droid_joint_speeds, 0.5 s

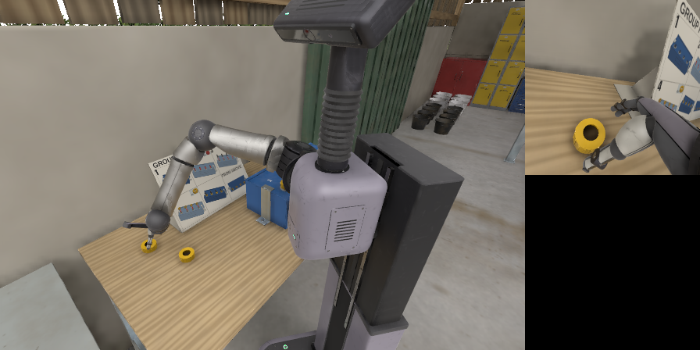R joints 106 31 22 87 68 58 -7, 546 -329 50, 38 -4 -92, -12 -99 0, 81, tips 12 -7 104, 20 86 105, 5 86 105, -8 34 55. Torso joints 805. Base. Camera 274 425 713, -16 -85 -50, -98 18 0

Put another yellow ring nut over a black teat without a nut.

[-0.25, -0.10, 0.06, -0.32, 0.05, -0.09, -0.06, 0.24, 0.000, 0.013, 0.000, 0.000, -0.017, 0.000, 0.000, -0.016, 0.000, 0.000, 0.000, 0.000, 0.000, 0.000, 0.000, 0.000]
